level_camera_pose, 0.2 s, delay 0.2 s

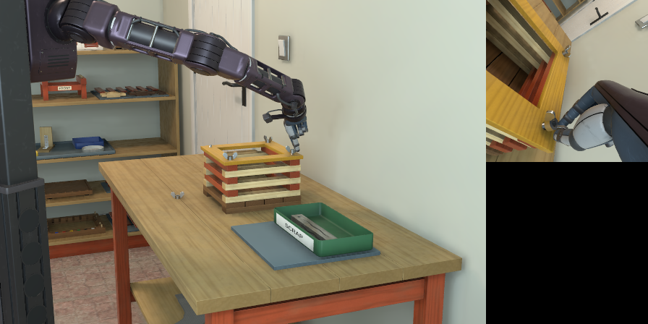R 147 374 1801, 25 96 12, -10 -10 99, 0, tips 12 32 105, 13 48 106, 5 37 56, -8 34 50, -18 34 46. Base. Camera 544, 0 23 97, 100 1 0
R537594700525596512490490599000t500500500i500500500m500500500r500500500l500500500 B500500500

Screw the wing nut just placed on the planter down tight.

R537594700525596512490490599006t500494500i500506500m500499505r500500504l500500501
